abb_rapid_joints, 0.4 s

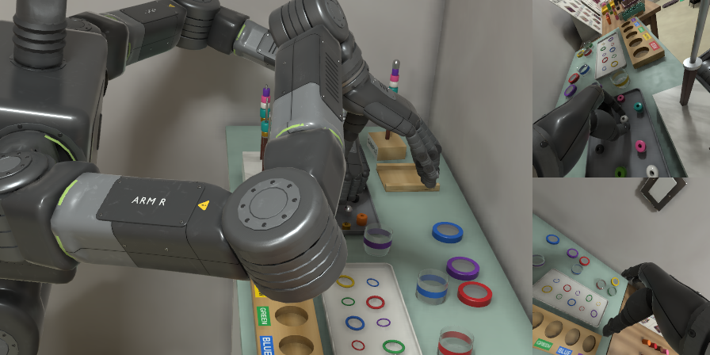R joints 111 35 -72 114 -106 101 -106, 471 -98 1055, 0 0 -100, 100 0 0, 96, tips 15 -12 123, 21 106 124, 4 106 125, -13 107 122, -28 104 102. L joints 90 60 -98 85 127 -64 -65, 473 275 780, -17 -4 -98, -18 98 -1, 4, tips 15 -33 125, 15 -61 126, 7 -44 71, -10 -41 63, -21 -39 57. Torso joints 204. Base. Camera 235 -1071 1584, 8 87 -48, 100 -7 4
T_ROB_R: MoveAbsJ [111.4,35.1,-72.1,114.0,-105.9,101.2,-105.5], vmax, fine, tool0;
T_ROB_R: g_MoveTo 96.0;
T_ROB_R: Set_thumb [14.9,-12.0,123.1];
T_ROB_R: Set_index [21.1,105.6,124.2];
T_ROB_R: Set_middle [3.9,106.3,125.3];
T_ROB_R: Set_ring [-12.6,106.7,121.6];
T_ROB_R: Set_little [-28.2,104.4,102.2];
T_ROB_L: MoveAbsJ [90.0,59.6,-98.3,84.7,127.0,-63.9,-65.3], vmax, fine, tool0;
T_ROB_L: g_MoveTo 4.1;
T_ROB_L: Set_thumb [15.3,-33.4,124.5];
T_ROB_L: Set_index [15.4,-61.2,125.5];
T_ROB_L: Set_middle [6.7,-43.9,70.5];
T_ROB_L: Set_ring [-9.5,-41.0,63.2];
T_ROB_L: Set_little [-21.2,-39.0,57.3];
Set_torso [203.6];
Set_base [0.0,0.0,0.0];

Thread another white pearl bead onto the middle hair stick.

T_ROB_R: MoveAbsJ [111.4,35.1,-72.1,114.1,-105.9,101.2,-105.5], vmax, fine, tool0;
T_ROB_L: MoveAbsJ [94.3,63.4,-96.1,89.2,126.3,-68.5,-60.7], vmax, fine, tool0;
T_ROB_L: g_MoveTo 0.5;
T_ROB_L: Set_thumb [14.9,-36.0,124.5];
T_ROB_L: Set_index [15.5,-59.1,125.4];
T_ROB_L: Set_middle [6.6,-43.7,70.3];
T_ROB_L: Set_ring [-9.6,-40.6,63.5];
T_ROB_L: Set_little [-21.0,-39.0,57.7];
Set_base [-0.1,-0.1,0.0];
